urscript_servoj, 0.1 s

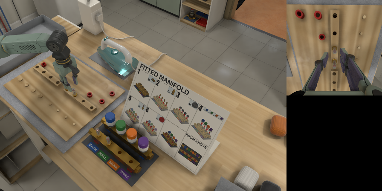R joints -55 106 70 110 68 102 29, 653 -28 104, 0 0 -100, -100 -1 0, 35. Torso joints 617. Base. Camera 260 -825 981, 48 43 -76, 65 -76 -1
servoj([-0.9550, 1.8552, 1.2296, 1.9153, 1.1786, 1.7777, 0.5093])
rq_move(181)
set_torso([0.617])
set_base([0.000, 0.000, 0.0000])

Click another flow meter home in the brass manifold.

servoj([-0.9595, 1.8315, 1.2587, 1.9453, 1.2073, 1.7516, 0.4996])
